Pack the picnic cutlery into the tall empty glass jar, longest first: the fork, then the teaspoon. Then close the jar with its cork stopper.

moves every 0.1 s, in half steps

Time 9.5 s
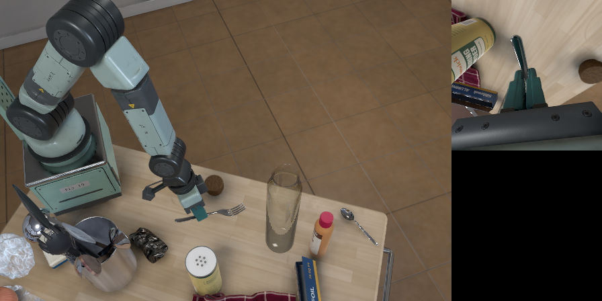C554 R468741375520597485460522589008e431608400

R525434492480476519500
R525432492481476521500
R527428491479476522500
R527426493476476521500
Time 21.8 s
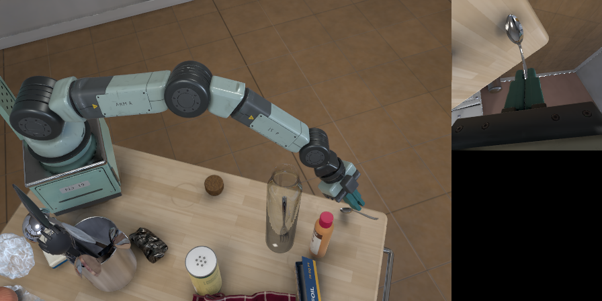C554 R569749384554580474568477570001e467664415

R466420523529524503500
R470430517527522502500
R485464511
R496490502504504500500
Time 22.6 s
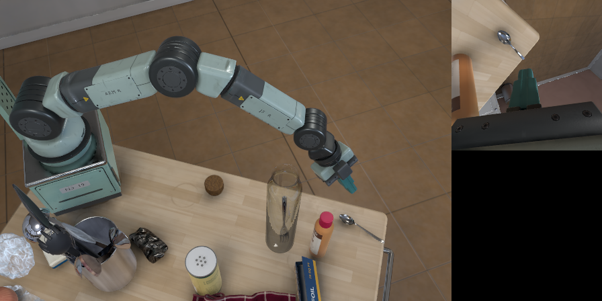C554 R564737388550584481576467556000e463650415

R505540491480482499540
R504540490476480499540
R505536491475478497540
R504534490476478499529
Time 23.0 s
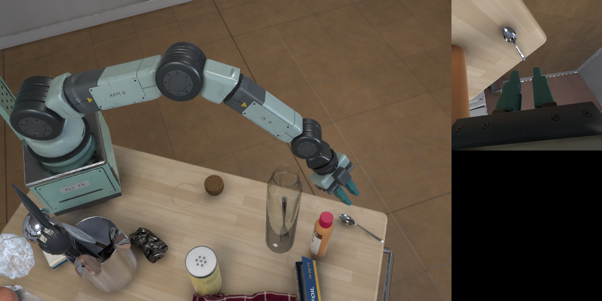C554 R565745386555580475566477571029e465655417

R504534490476478499500
R505534491478478498500
R506534493478478498500
R505534491476478499500
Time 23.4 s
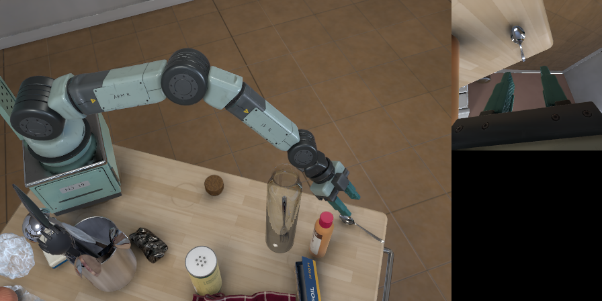C554 R566752384560575471553490584044e466662419

R503534492480482498500
R503530492484486498500
R502520495
hold
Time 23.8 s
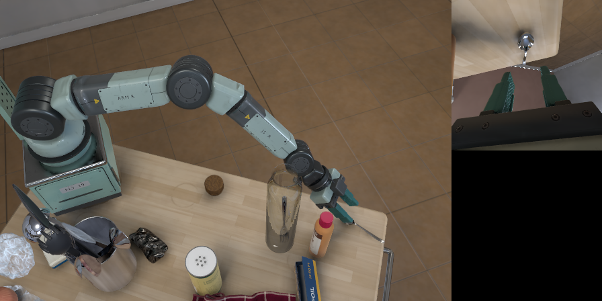C554 R567759382563571469544500590044e467668422

hold
hold
R504504498
R509512496
R520526490
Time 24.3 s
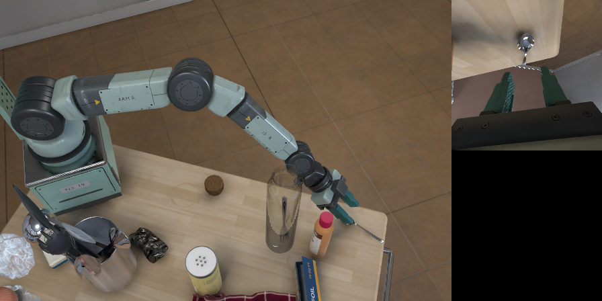C554 R567760382563571469544500590044e468670421

R529536486
R531540487
R530540488500502500500
R522534491
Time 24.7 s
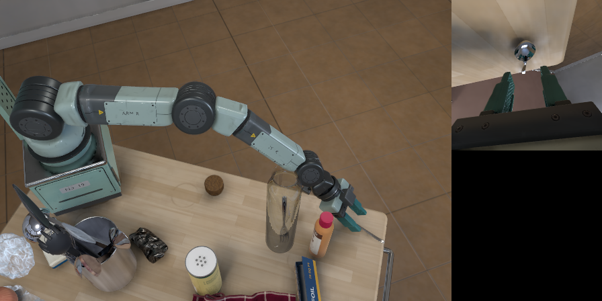C554 R574768379563571469545500589044e468685415

R512528493
R507518497
R504512498
hold
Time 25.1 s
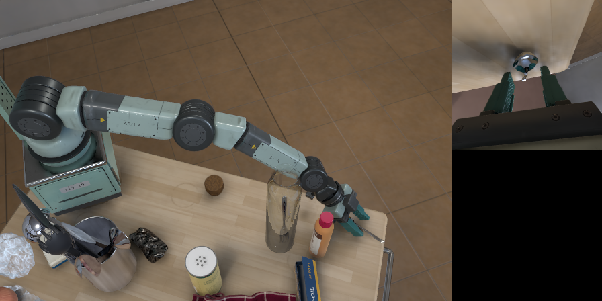C554 R576772378563571468545500589044e467695411

hold
R500500500500500500460
R500500500500500500460
R500500500500500500460
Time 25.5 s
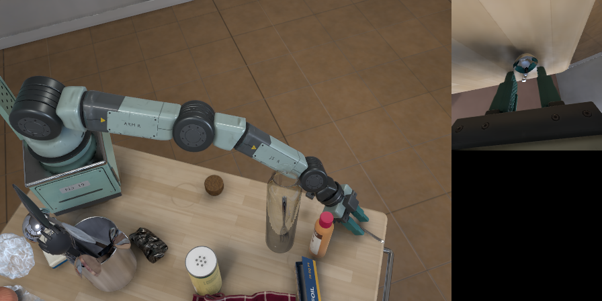C554 R576772378563571468545500589026e467695411

hold
hold
hold
hold
hold
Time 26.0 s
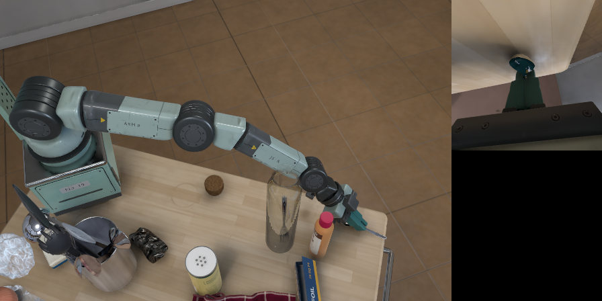C554 R576772378563571468545500589004e467695411

R492492506499496503500
R483482511496494506500
R473466520491488510500
R464456523488484513500
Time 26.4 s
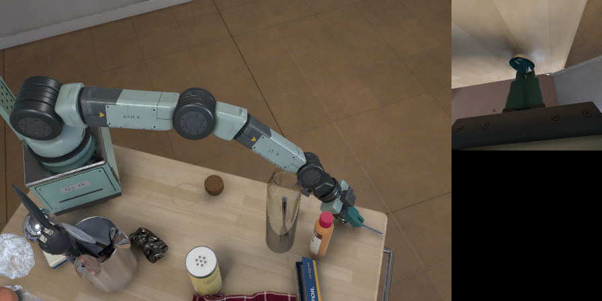C554 R572769380562572469541505591004e468684415

R465444525486480519500
R471446518485478521500
R479442513483476522500
R484440509483474522500
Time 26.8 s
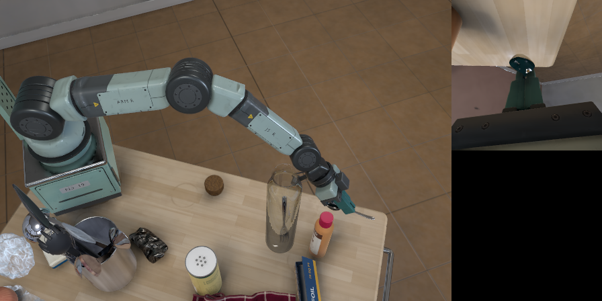C554 R566757385556577470523520595004e467666418

R486438508484474524500
R485440506484476524500
R487436505481474523500
R488438507483474522500
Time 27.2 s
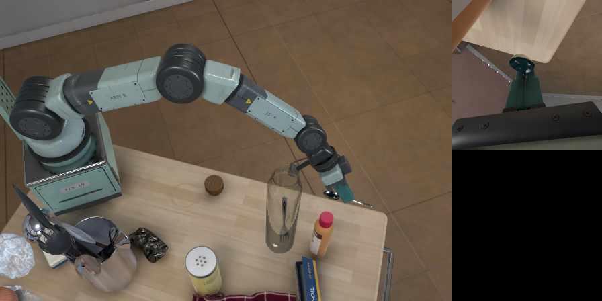C554 R563743386548582470499535594004e465654415

R486440508483476522500
R485440506483476522500
R484440504481474523500
R483440501483474522500
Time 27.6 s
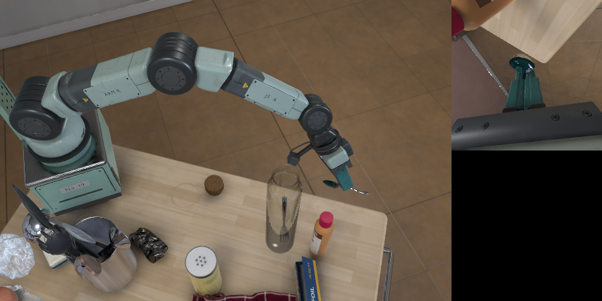C554 R560730388540585467475545586004e462646414

R483438501483474522500
R482440499483476522500
R481438497481476523500
R479440496482474525500
